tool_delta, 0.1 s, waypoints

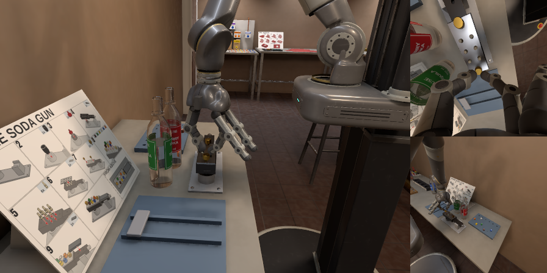R 11 315 689, 0 100 0, 90 0 -44, 7, tips 0 -16 176, 30 123 159, 0 14 178, -30 123 159. Base. Camera 451, 1 39 92, 100 -2 0

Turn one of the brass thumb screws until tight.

R500500500500500470501t500500500i500502498m500500501r500502498 B500500500
